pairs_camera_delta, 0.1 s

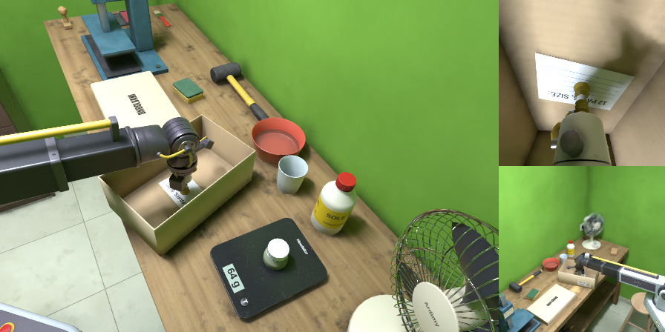R -166 66 840, -10 66 75, 93 32 -16, 0. Camera 689, 9 -66 -74

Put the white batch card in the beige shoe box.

position x=+1 y=-4 z=-4 rotation rx=+0.0 ry=+0.0 rz=+0.0 grip=+40
